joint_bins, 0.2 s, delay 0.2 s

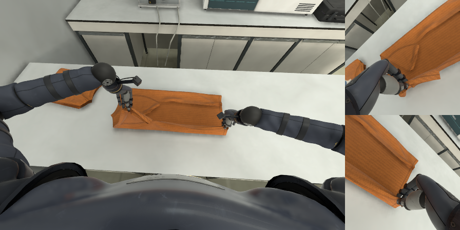R joints 49 63 -88 117 32 -58 71, 408 -260 84, -24 0 -97, 97 0 -24, 0, tips 14 38 126, 22 52 126, 4 52 127, -13 47 121, -28 49 109. L joints 62 58 -79 116 61 -78 60, 432 229 190, -42 0 -91, -91 0 42, 0, tips 15 -39 125, 21 -51 126, 6 -49 126, -13 -47 122, -27 -49 109. Torso joints 933. Base. Head 3 62. Camera 114 3 726, 47 3 -88, 5 -100 0

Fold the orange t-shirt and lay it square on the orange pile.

131 120 129 116 140 126 118 0 128 128 128 128 128 128 128 128 128 128 128 128 128 128 128 128 117 129 107 128 132 118 0 128 128 128 128 128 128 128 128 128 128 128 128 128 128 128 128 128 128 128 128 128
